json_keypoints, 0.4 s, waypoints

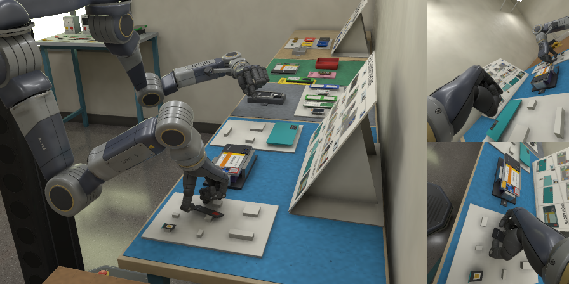R 456 -159 11, -6 -18 -98, 32 93 -19, 21, tips 17 22 107, 17 71 108, 6 44 74, -10 40 66, -22 39 59. L 476 305 119, 44 -63 -64, -36 53 -77, 0, tips 21 -44 80, 17 -48 124, 6 -43 74, -10 -40 66, -22 -39 60. Base. Camera 749 -922 528, -29 87 -40, 95 30 -4
{"right": {"points": [463.3, -137.6, 128.6, 449.1, -177.8, 14.6, 462.1, -140.0, 6.9], "thumb": [17.0, 21.8, 106.7], "index": [17.0, 71.3, 107.6], "middle": [5.7, 43.6, 74.1], "ring": [-9.9, 39.9, 65.8], "little": [-21.6, 38.8, 59.4]}, "left": {"points": [424.1, 380.9, 195.7, 472.8, 310.3, 111.1, 480.0, 299.7, 126.5], "thumb": [21.3, -43.7, 80.4], "index": [17.2, -47.5, 124.4], "middle": [6.3, -43.4, 74.2], "ring": [-9.9, -39.8, 66.1], "little": [-22.2, -38.9, 59.9]}, "base": [0.0, 0.0, 0.000]}

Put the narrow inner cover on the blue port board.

{"right": {"points": [464.0, -138.5, 123.9, 450.5, -176.4, 9.4, 462.0, -143.1, 2.7], "thumb": [17.0, 26.8, 106.7], "index": [17.1, 66.2, 108.3], "middle": [5.7, 43.7, 74.2], "ring": [-9.9, 39.8, 65.8], "little": [-21.3, 38.8, 58.6]}, "left": {"points": [424.3, 381.1, 195.6, 472.9, 310.5, 111.1, 480.1, 299.9, 126.4], "thumb": [21.3, -43.7, 80.0], "index": [16.8, -47.6, 124.4], "middle": [6.2, -43.1, 74.3], "ring": [-9.9, -39.5, 66.6], "little": [-22.3, -38.6, 59.7]}}
